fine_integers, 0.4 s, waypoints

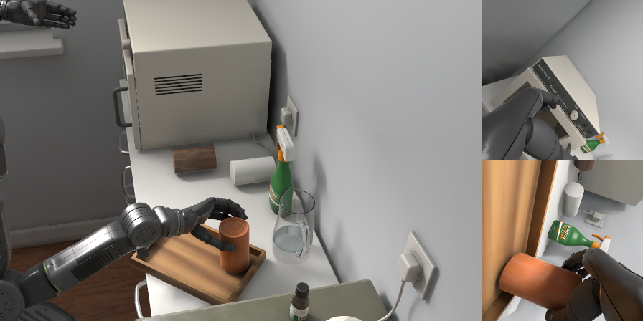R 300 -641 102, 29 -88 -38, 95 32 -1, 60, tips 15 9 124, 21 84 125, 5 83 125, -13 83 122, -28 81 109. L 514 79 352, -11 -99 -8, -98 10 14, 96, tips 15 12 123, 21 -106 124, 4 -106 125, -13 -107 122, -28 -104 102. Camera -470 -1100 1027, 68 39 -62, 52 -85 3
29973,-64104,10208,11951,16676,-8094,5980,1503,877,12418,2114,8380,12532,475,8335,12493,-1254,8256,12176,-2779,8086,10941,51425,7910,35170,12586,-12143,9871,9600,1502,1195,12310,2111,-10563,12425,397,-10616,12531,-1256,-10691,12154,-2814,-10436,10223

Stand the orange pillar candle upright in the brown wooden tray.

29924,-64011,9307,11940,16679,-8093,4506,1404,2677,12318,2083,7179,12448,497,7953,12428,-1154,7956,12076,-2774,8073,10943,51396,7972,35180,12583,-12145,9874,9600,1500,1195,12310,2112,-10563,12425,397,-10616,12531,-1257,-10691,12154,-2815,-10436,10223
